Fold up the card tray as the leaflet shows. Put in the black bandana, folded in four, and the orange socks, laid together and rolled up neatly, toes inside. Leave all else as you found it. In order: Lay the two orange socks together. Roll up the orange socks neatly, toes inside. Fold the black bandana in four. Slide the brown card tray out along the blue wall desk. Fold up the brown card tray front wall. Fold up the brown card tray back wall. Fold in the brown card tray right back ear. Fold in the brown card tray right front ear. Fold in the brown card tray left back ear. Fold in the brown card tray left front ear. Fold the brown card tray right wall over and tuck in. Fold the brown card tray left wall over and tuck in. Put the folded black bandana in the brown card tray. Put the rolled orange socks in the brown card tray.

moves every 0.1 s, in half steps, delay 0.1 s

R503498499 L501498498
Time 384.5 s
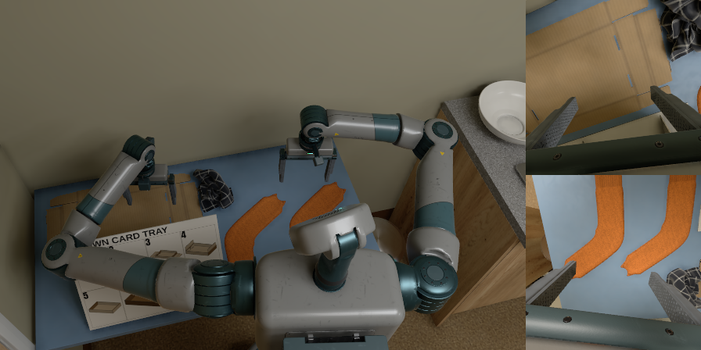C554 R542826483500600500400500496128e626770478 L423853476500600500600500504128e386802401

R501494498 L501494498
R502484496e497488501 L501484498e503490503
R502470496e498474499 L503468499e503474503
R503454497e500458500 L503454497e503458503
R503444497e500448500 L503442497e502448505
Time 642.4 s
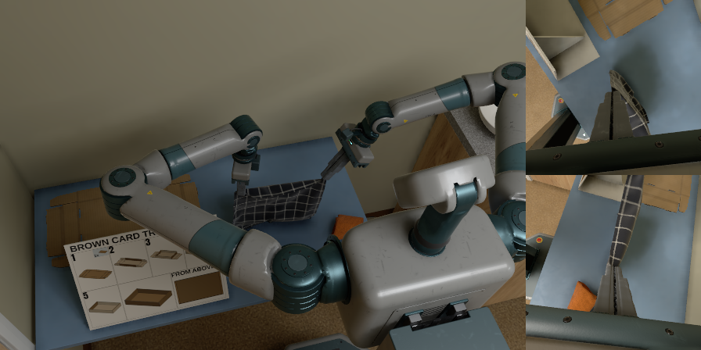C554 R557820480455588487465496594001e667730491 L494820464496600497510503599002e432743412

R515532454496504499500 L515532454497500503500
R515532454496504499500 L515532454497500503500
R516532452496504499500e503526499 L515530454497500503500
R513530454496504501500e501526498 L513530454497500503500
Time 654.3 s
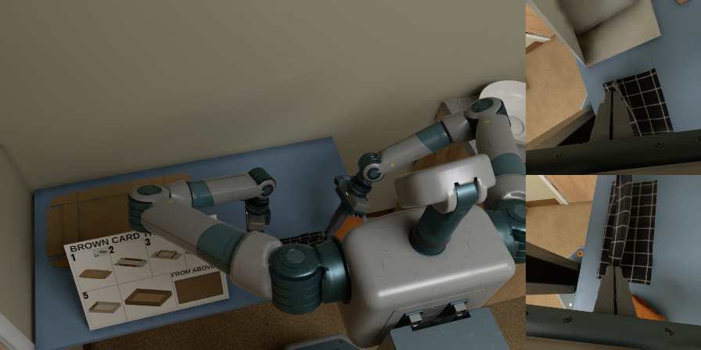C554 R564858450462584461476532592001e662758489 L501858433490593465495535593002e439766415

R512472449502500501500 L512472456501506496500
R511482461 L509482465
R506496481 L506494483
R503510497 L501506496
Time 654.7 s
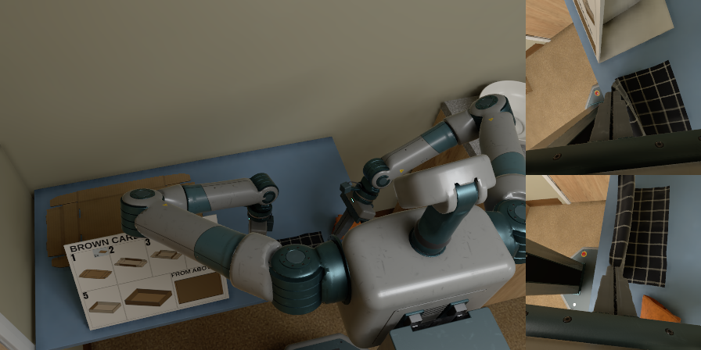C554 R565854443461584462476531592001e663756489 L503854426491594466499534594002e437765412

R498522512498500499500 L497520510497496501500
R496530520496500499500e485512501 L496530518495494503500e515510518
R492536525e481516500 L495536522497494503500
R493538527496500499500 L496538524497494503500
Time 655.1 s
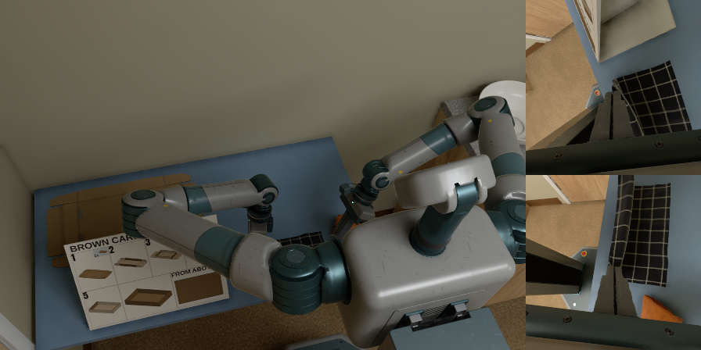C554 R565857444462584461476532592001e663758489 L502857427491593464498535593002e438766413

R493538527 L494538523499494504500
R494536525498500499500 L495538522498492506500
R494536525498500499500 L495538522498492506500
R495536528496500499500 L495538522496492505500
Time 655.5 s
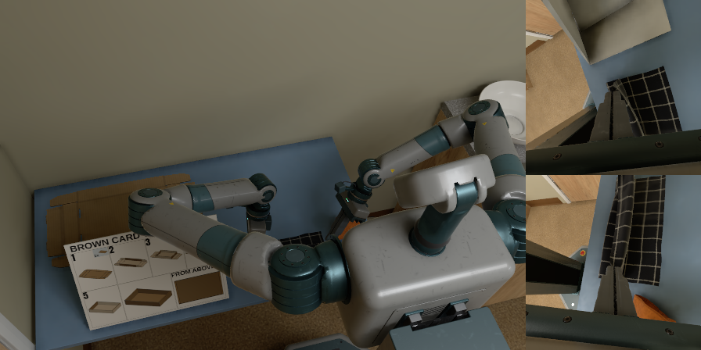C554 R564863449462583459476534591001e660762489 L501864431490592462493537593002e441769416

R494536530 L494538523496492505500
R493534527496500501500 L495536522496492505500
R495528522 L496530518
R497522516498502499500 L498522512499496502500
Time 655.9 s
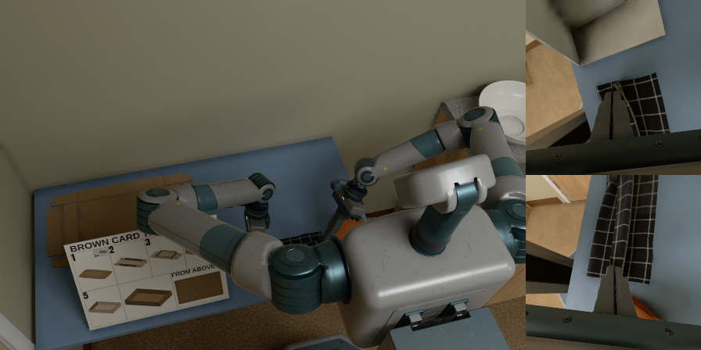C554 R563870454463582457476536590001e659767487 L500871436489591459487539591002e445773418

L500512506
hold
R501500498500500500500
hold
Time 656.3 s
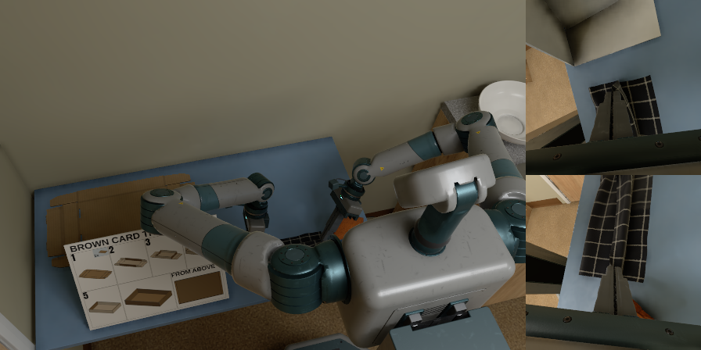C554 R562873457463582456477537590001e658770486 L500874437490590458486540591002e447774419

hold
hold
R499504504 L499506502499498502500
R499512510 L498512506
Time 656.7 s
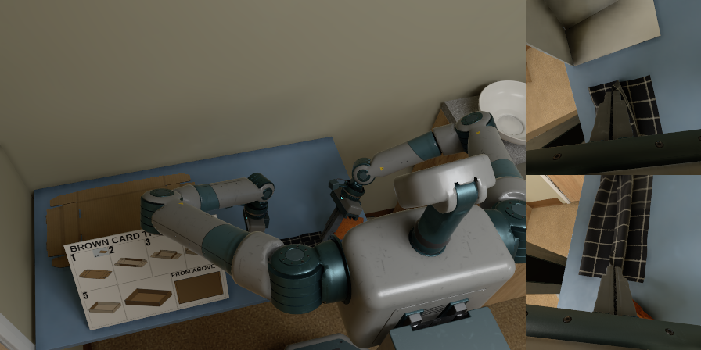C554 R562873457463582456477537590001e658770486 L500874437489590459486540591002e447774419

R498516514 L498518508
R497518516 L499518508502498501500
R497518516 L499518508
R498518514 L500516506
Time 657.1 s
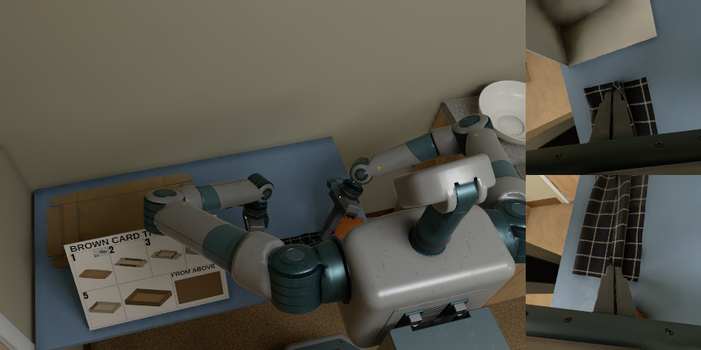C554 R561876459463582456477537590001e657772486 L499877439489590458484540590002e448776420

R499512510 L499512504
hold
R500500500
hold
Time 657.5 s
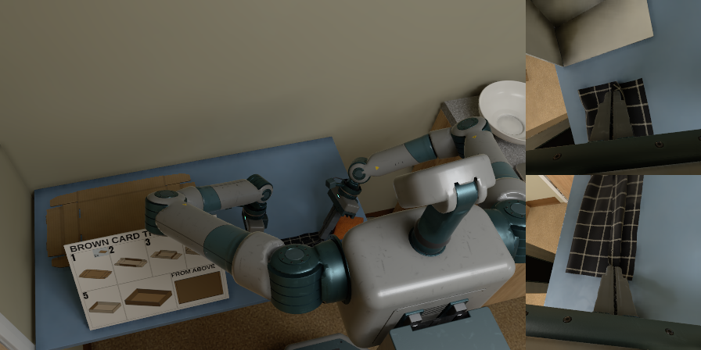C554 R561878461463582456477537590001e656774485 L499879440489591459484539591002e449777420

hold
R501498498500500500525 L501498498499500502525
L501496498
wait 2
R501496498 L502496501
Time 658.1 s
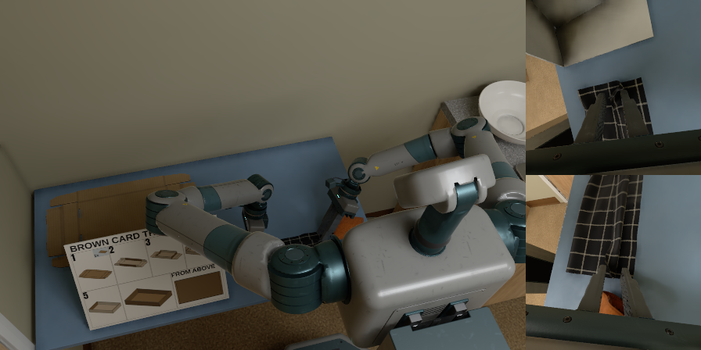C554 R561878461463582456477538590026e656774485 L499879440489590459484539590027e449777420

R500494500
L501494503
R501494503 L499494502
R501494503 L499494502
L499494502
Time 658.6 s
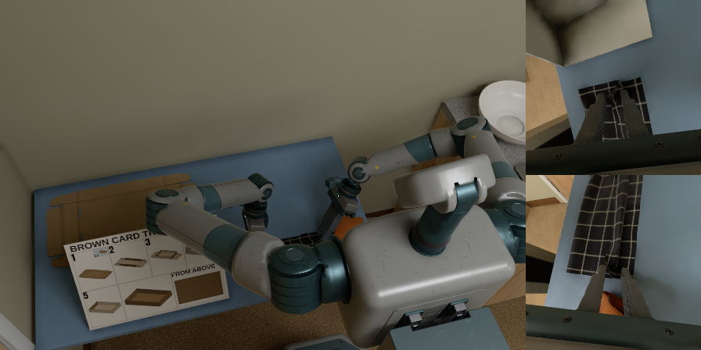C554 R561878461463582456477538590026e656774485 L499878440489590459484539590027e449777421

R500494500
R501496498
hold
hold
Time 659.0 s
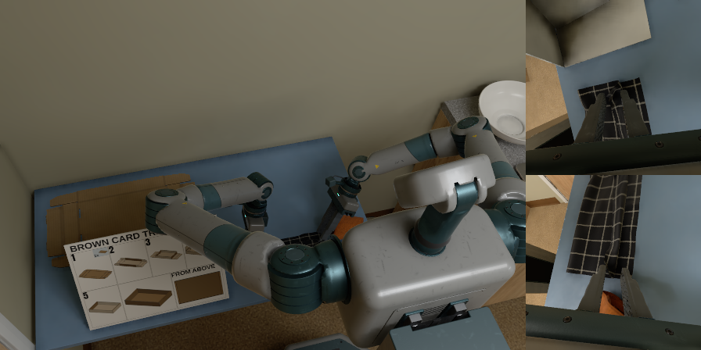C554 R561877462463582456477538590026e656774485 L499878441489590459484539590027e449777421

R501500498511498497518 L503498499510500503518
R499500497521496494500e470462520 L503498497517500506500e491492495
R497498495528496492500 L503498497525500508500
R497498495530496493500 L501498496524500510500
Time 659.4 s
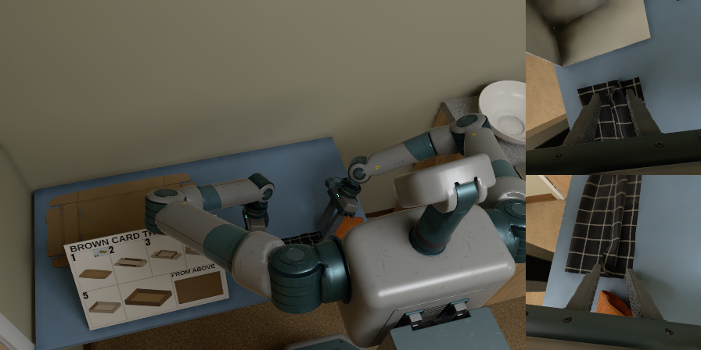C554 R561877462464584460476533591044e654771487 L499878441487592462483535592045e448776420

R498498493530496493500e464472513 L503496499526500511500
R497498495528496492500e480494504 L503496499524502510500
R499498497519498494500
L503498499510500503500
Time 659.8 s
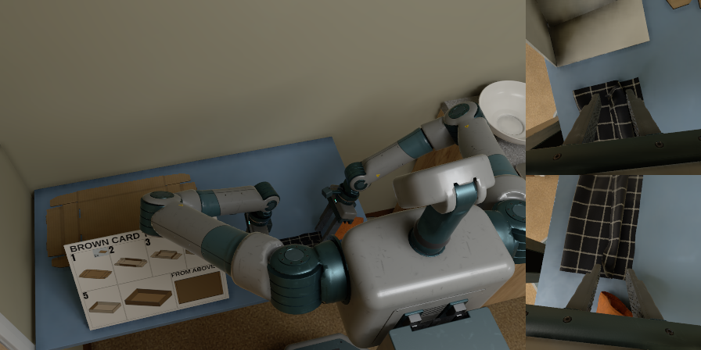C554 R560877461470592476475516595044e648765489 L499878441481596478482518597045e446775418

hold
hold
L501498498
R503498497502500501516 L501498498500500500516
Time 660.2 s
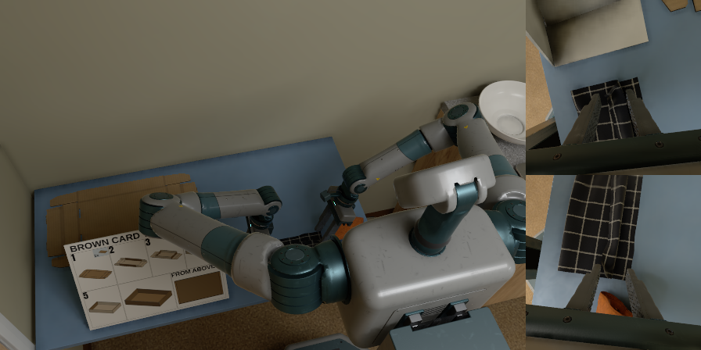C554 R560877461470593479475514596044e648765489 L499878441480596481481516597045e446776417

R502500494507498498500 L501500496506500502500
R502502494512498496500 L501504498511500504500
R498508493517498493500 L500510500519502506500e497520482
R497512497522500490500 L501514504522500505500e497532470
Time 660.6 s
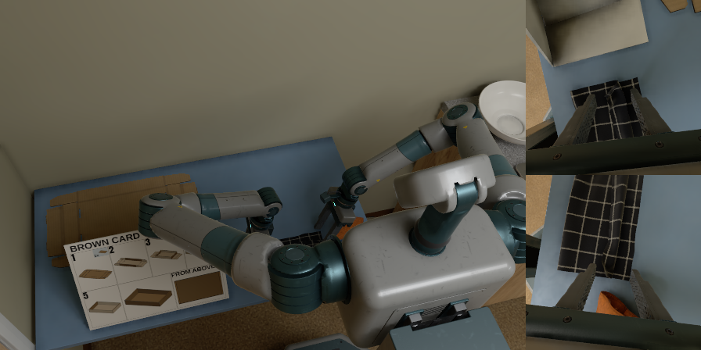C554 R560877461472594481475511596060e647766489 L499878441479596483481513597061e445776417

R493516502520500490500 L499514510518500504500e499534470
R490514505518500491500 L497510516e502528480
R492512512 L494506523e505520491
R494508517 L494500525e505512497
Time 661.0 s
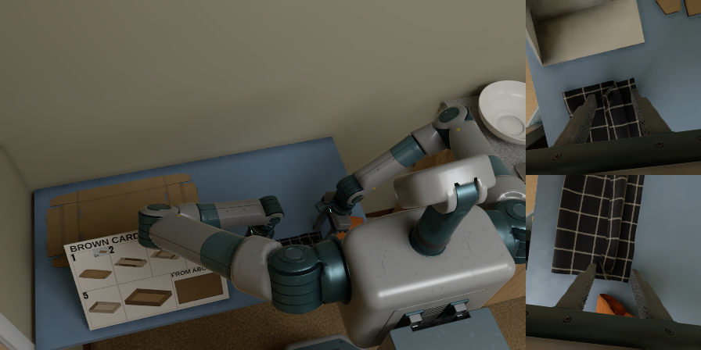C554 R559880461477597492475502597060e642768489 L499880442477597493481503598061e445781412

R497502522 L496498526e506506502
R496498524 L496496526
R495496522 L496496526
R494494523 L496494526
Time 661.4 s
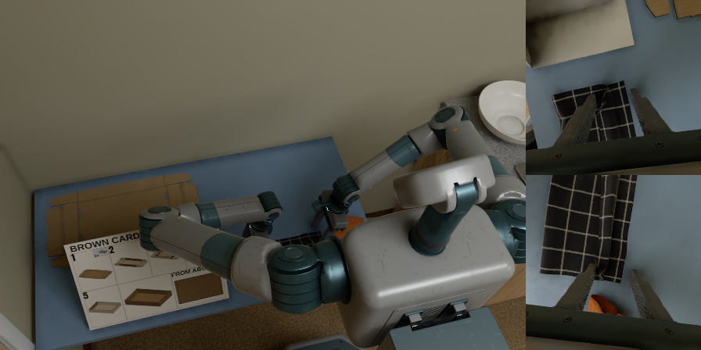C554 R557881465478597494475500597060e640768489 L497881447477597493481503598061e446782412

R494494523 L496494526
R494494523 L496494526
R495494522 L495494528
R497494522 L493494527
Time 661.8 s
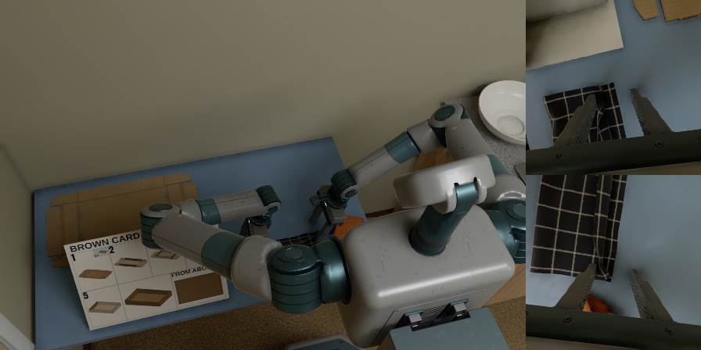C554 R556880469478597494475500597060e639766489 L496880452477597493481503598061e447782413

R496494524 L494496525
R495496522 L494496525
R494496523 L494496525
R495496522e484490503 L495496528
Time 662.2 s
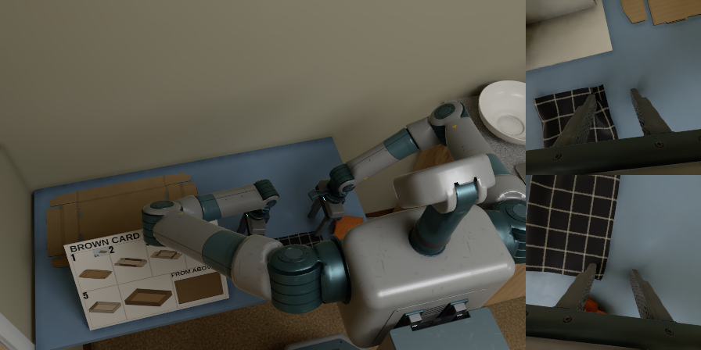C554 R555880473478597494475500597060e638765490 L495880456477597493481503598061e447781415

R495496522e484490503 L496496526
R498496520e489492503 L497496522
R499496516 L496496518
R498496512 L498498512
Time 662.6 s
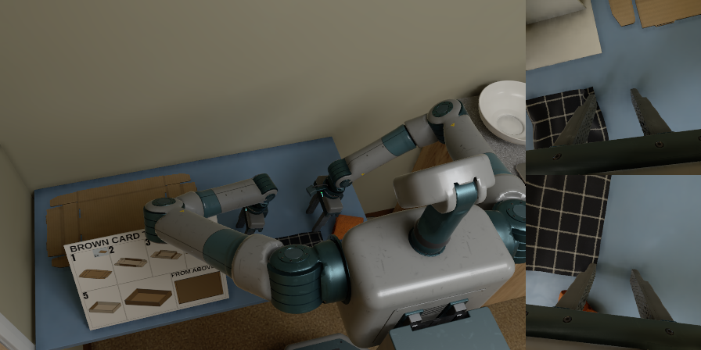C554 R554880477478597494475500597060e637763490 L494879461477597493481503598061e448781417

R500498506 L500498506
L499498502
R503498499501500498500
hold
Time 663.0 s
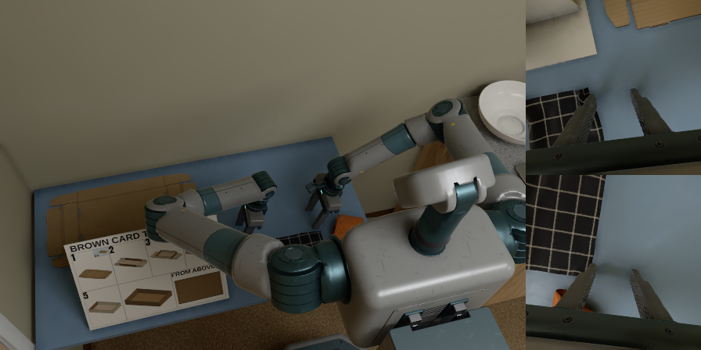C554 R553879479478597494475500597060e637763490 L493879463477597493481503598061e449780418

R501498498
B501500500
B507500500
B519500500
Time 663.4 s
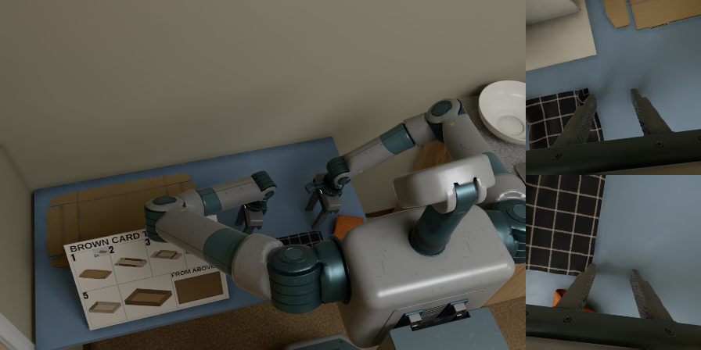C554 R553879479479598494475500597060e636763490 L493879463477597493481502598061e449780418

B530500500
B537500501
B537500501
B532500500
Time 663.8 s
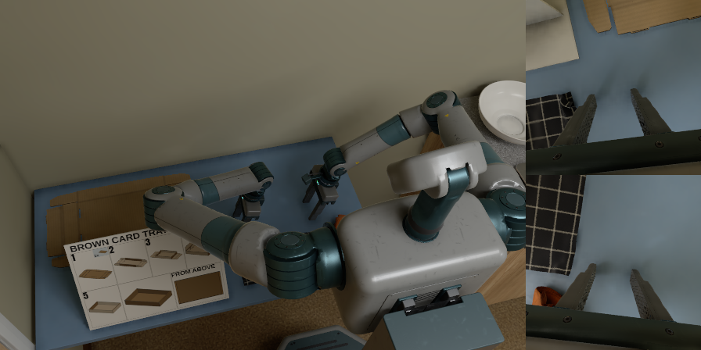C554 R551879490479598494475500597060e633763501 L490879474477597493481502598061e446780429

B520500500
hold
hold
hold
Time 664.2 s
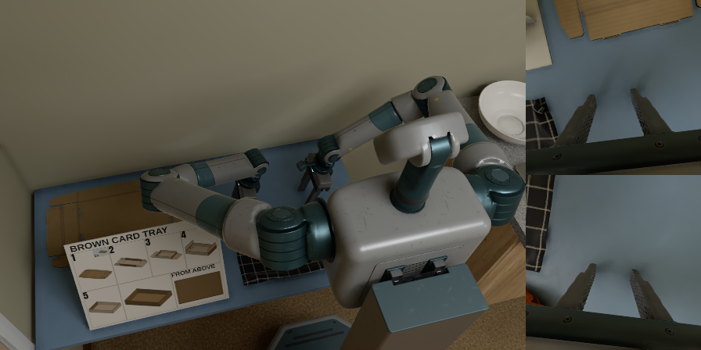C554 R548880500479598494475501597060e631763510 L488880484477597493481503598061e443780437

hold
hold
hold
hold
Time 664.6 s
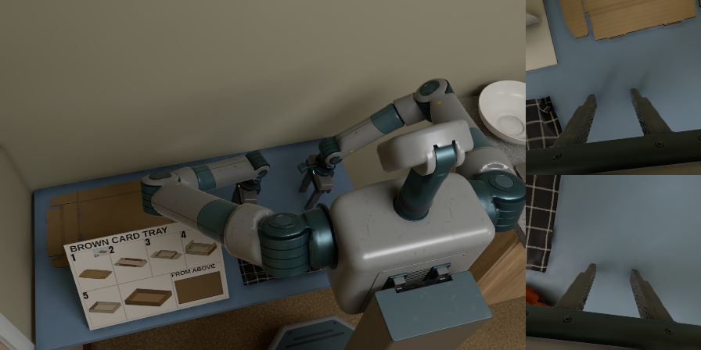C554 R548880499479598494475500597060e631763510 L488880482477597493481503598061e444780437

hold
hold
hold
hold
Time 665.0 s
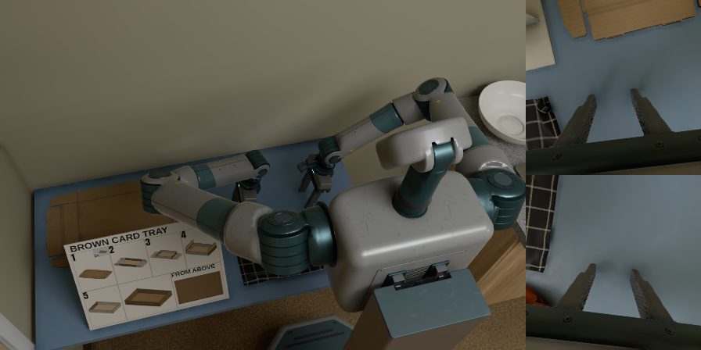C554 R548879498479598494475500597060e631763510 L488879482477597493481502598061e444780437

hold
R503498499500500500540 L495494503500506500520
R503496497499500502540 L489490507499514497500
R505496497499500504540 L480484515497522497500
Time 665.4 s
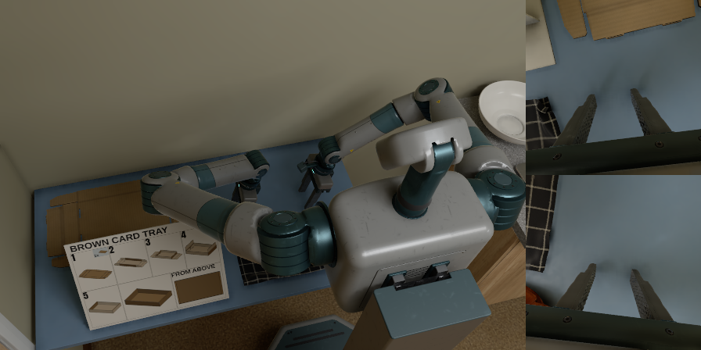C554 R548879499479598494475500597068e631763510 L488879483477597493482503598062e444780437

R505496497501500504529 L475480519496528494500
R504496499501500504500 L469476523496534494500
R504494499501500504500 L465476524494538492500
R504494499498500506500 L462476525494540492500
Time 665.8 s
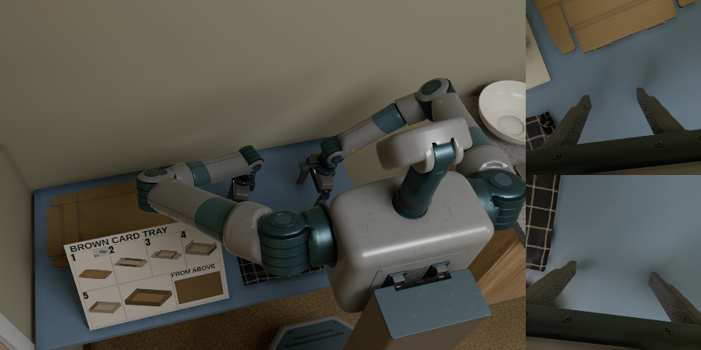C554 R549879498476597494475500597128e633763510 L483876486479598495500505600081e440775436

R507494498498500506500 L461476523494540492500
R507496498498500506500 L461478521496540494500e484468499
R507496498500500506500 L462478519496540494500
R505494497 L465482516494540494500
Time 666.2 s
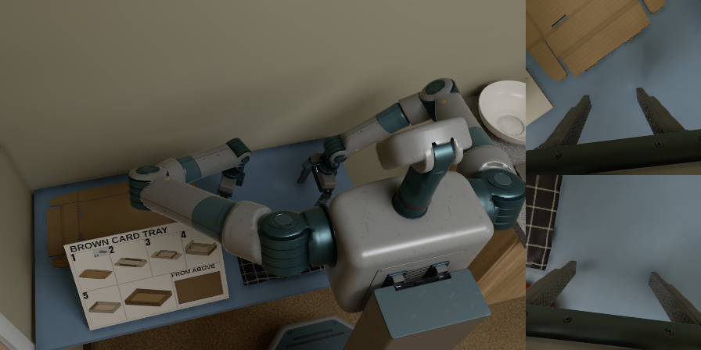C554 R550878499473596493475500597128e636763510 L476873490483598496525508597081e436770435

R505494497500500506500 L463484511494540492500
R505494497 L463490505494540492500
R507496498498500506500 L463492503496540494500
R507494498498500506500 L464494501497540495500
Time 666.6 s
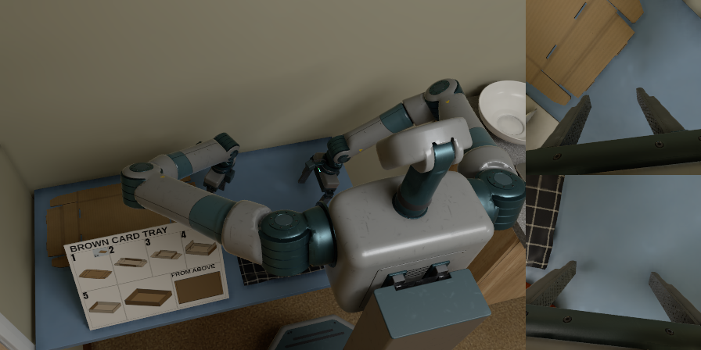C554 R550878498470595493475499597128e639763510 L469871492487599496548510587081e433766432

R507494498500500506500 L462494500499540497500
R507494498500500506500 L463494498499542497500e485482487
L463494496499542497500e487482489
R505494497498500506500 L463496496497542497500
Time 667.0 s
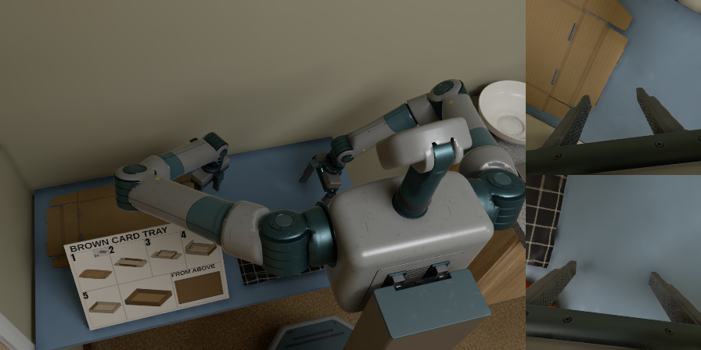C554 R551877499468594493475499597128e642764509 L463870493488599498565509575081e431764430

R505494497 L463496498497540497500
R507494498500500506500 L461496496497540497500
R507494498500500506500 L461496496499540496500
R507496498500500506500 L461496496499542496500
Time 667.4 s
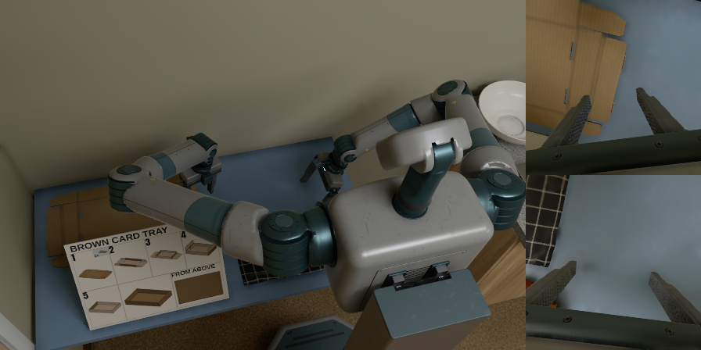C554 R552876499465593492475499597128e645764509 L456870492490599499584509554081e427761426

R506494500498500506500 L462496494499542497500
R505496497498500506500 L462496494499542497500
R507496498 L460496493499540497500
R507496498500500506500 L460496495499540497500
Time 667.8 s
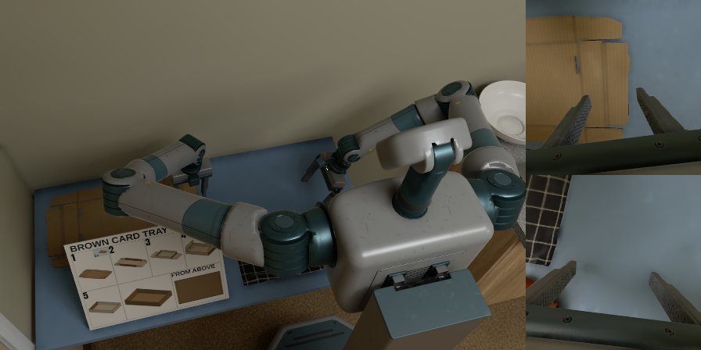C554 R552876499462592491475499597128e647764509 L450869491492600501594507534081e426759423

R507494498 L460496493497542497500e494488494
R507494498500500506500 L458496493497542497500
R505494497498500506500 L461494491499540496500
R507494498498500506500 L461496489499540496500
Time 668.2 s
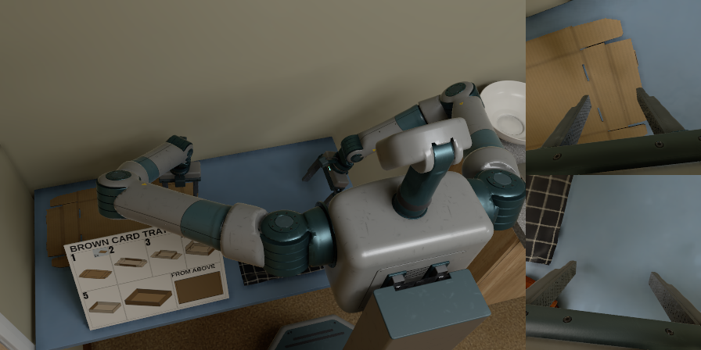C554 R553875499459591491475498597128e651764508 L441869490495600501600505506081e423757419

R507494498498500506500 L459496489499540497500
R507494498 L457498490499542497500
R507496498501500504500 L458498488497542497500
R505494497500500506500 L459498489497542497500
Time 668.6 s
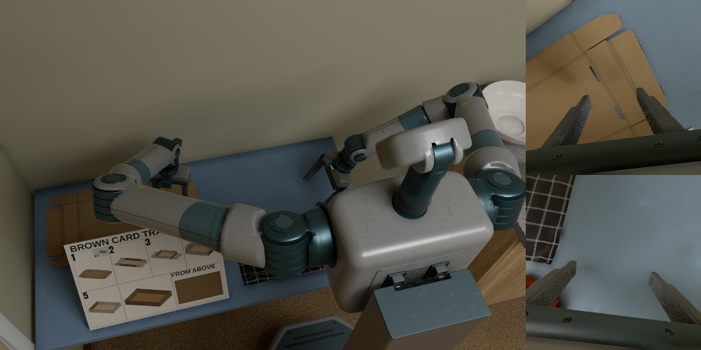C554 R554874499456589490475498597128e653764508 L435869489497600501599503485081e422756417

R505494497500500506500 L458496488499542497500
R506494500498500506500 L456496487499542497500
R507494498498500506500 L453498484500540500500
R507496498500500506500 L450500486500540500500e499498497
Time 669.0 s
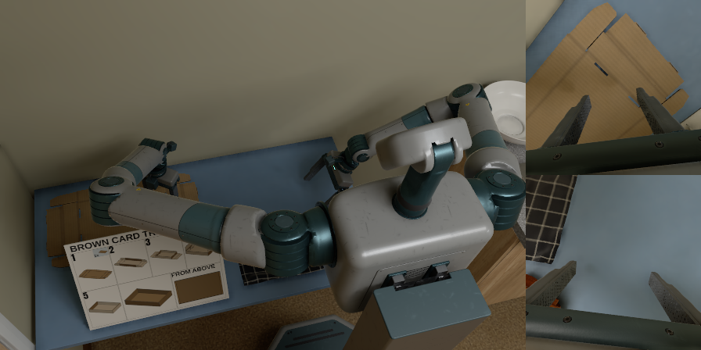C554 R555874499453588490475498597128e655764507 L426869487500600500590500457081e421756414

R507494498500500506500 L446504484500542500500
L446504486500542500500
R507494498498500506500 L444508484500542500500
R505494497498500506500 L442510483499542502500
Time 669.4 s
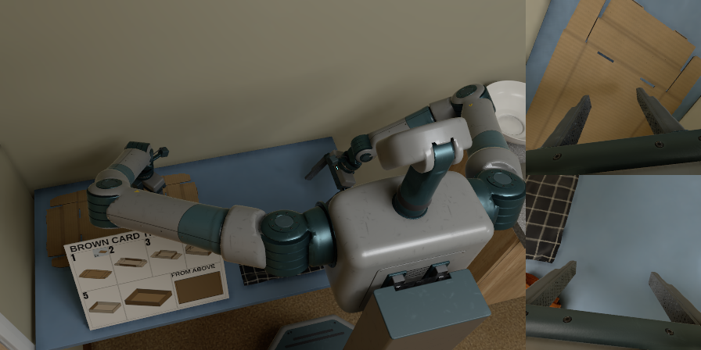C554 R555873499451586490475497597128e658764507 L416870484501600500577499436081e420756412

R507494498500500506500 L440512482501542503500
R507494498500500506500 L440514482501542503500
R507494498 L440516482502540501500
R505494497498500506500 L440518482500540500500
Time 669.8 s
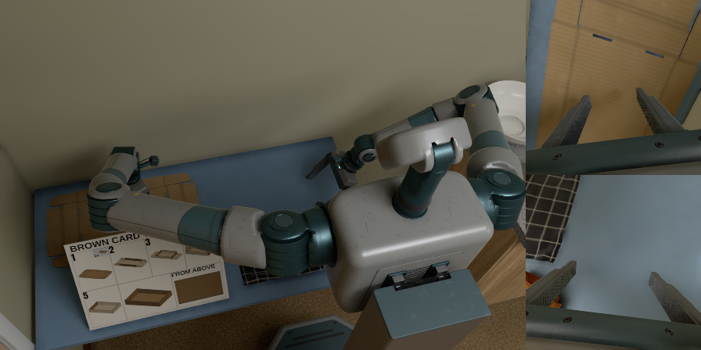C554 R556873499448585489475497597128e660765506 L407873482500600500561500421081e421758411

R505496497 L440518482500540500500
R507496498498500506500 L442518483499540502500
R507494498 L448516485501536503500
R507494498501500504500 L458512488501530503500
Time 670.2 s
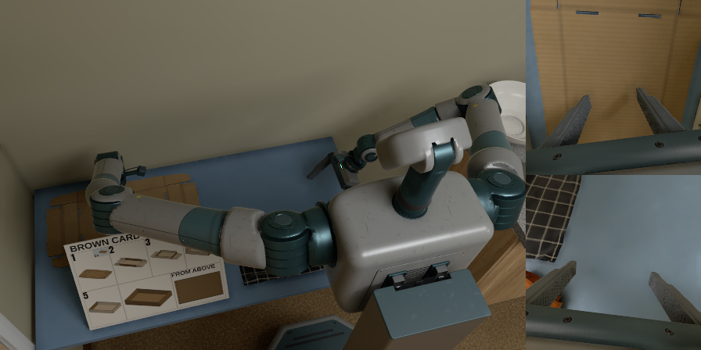C554 R557872499446583488475497597128e661764506 L396876479501600500540499409081e422761412

L466508489502522501500
L481504494500514500500
R501498496499500502500 L493500496
Le504500512
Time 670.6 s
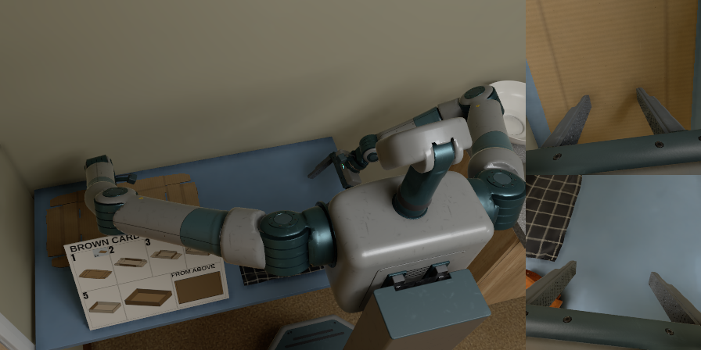C554 R557871499444582488475497597128e663764506 L390878477501600500526500403081e423765413

Re492492506
hold
hold
hold
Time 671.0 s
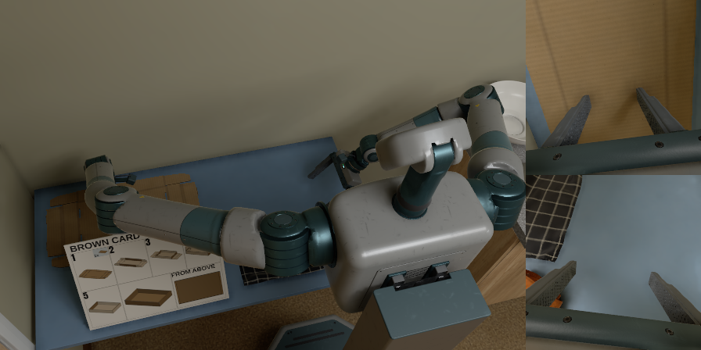C554 R557871499444582488475497597128e662764506 L390879477500600500525500403081e423764414

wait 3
L504496499
hold
hold
L503496499
hold
hold
L503498499
L503504499
L503508497
